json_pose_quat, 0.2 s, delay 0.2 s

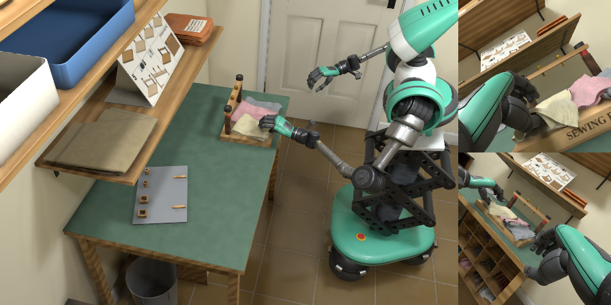R 434 -226 94, 49 31 -81, 70 42 58, 29, tips 15 25 124, 21 69 125, 4 69 125, -12 69 121, -27 71 110. L 613 94 71, 83 -20 -52, -53 1 -85, 29, tips 15 -25 124, 21 -69 125, 4 -69 125, -13 -70 122, -28 -72 109. Base. Camera 388 1593 1286, 19 -71 -67, -97 -26 0
{"right": {"position": [0.434, -0.226, 0.094], "rotation": [0.146, 0.465, 0.831, 0.268], "gripper": 0.029, "thumb": [0.015, 0.025, 0.124], "index": [0.021, 0.069, 0.125], "middle": [0.004, 0.069, 0.125], "ring": [-0.012, 0.069, 0.121], "little": [-0.027, 0.071, 0.110]}, "left": {"position": [0.613, 0.094, 0.071], "rotation": [0.281, -0.579, 0.653, -0.399], "gripper": 0.029, "thumb": [0.015, -0.025, 0.124], "index": [0.021, -0.069, 0.125], "middle": [0.004, -0.069, 0.125], "ring": [-0.013, -0.070, 0.122], "little": [-0.028, -0.072, 0.109]}, "base": [0.000, 0.000, 0.000]}

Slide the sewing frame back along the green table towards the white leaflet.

{"right": {"thumb": [0.015, 0.024, 0.125]}, "left": {"position": [0.586, 0.097, 0.071], "gripper": 0.030, "little": [-0.027, -0.072, 0.109]}}
